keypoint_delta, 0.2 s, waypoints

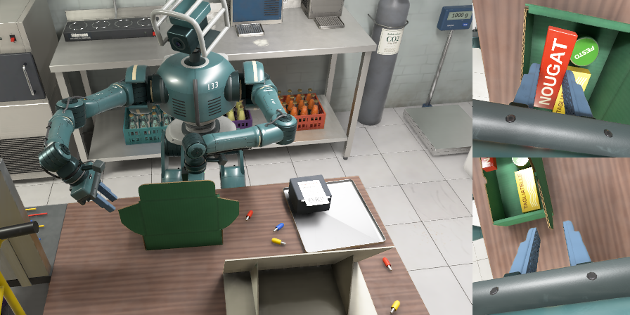R -358 896 873, 52 85 5, 8 1 -100, 32. L -127 1017 1022, 1 100 1, 4 0 -100, 30. Base. Camera 1132, 0 64 77, 100 0 0

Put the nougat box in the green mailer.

R500500500 L488502501500500504496501495 B500500500
